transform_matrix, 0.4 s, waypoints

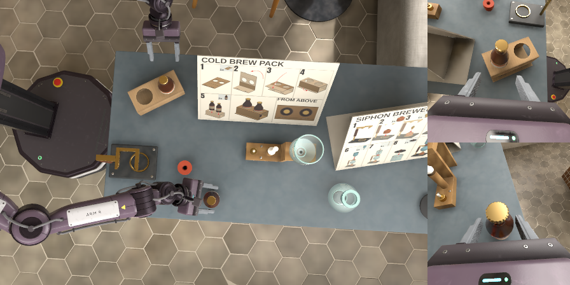R 767 -192 86, 70 2 -71, 3 -100 0, 68. L 527 231 149, 10 -57 -82, -98 -18 0, 72. Camera 769 -129 1436, -2 9 -100, 98 19 -1
right matrix: 0.713 0.029 0.700 0.767 0.022 -1.000 0.020 -0.192 0.701 0.001 -0.714 0.086; gripper: 0.068
left matrix: 0.144 -0.984 0.100 0.527 -0.803 -0.176 -0.569 0.231 0.578 0.001 -0.816 0.149; gripper: 0.072

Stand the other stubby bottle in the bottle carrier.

right matrix: 0.713 0.030 0.700 0.767 0.021 -1.000 0.021 -0.191 0.701 0.000 -0.714 0.085; gripper: 0.040
left matrix: 0.145 -0.984 0.100 0.527 -0.804 -0.176 -0.569 0.231 0.577 0.002 -0.817 0.149
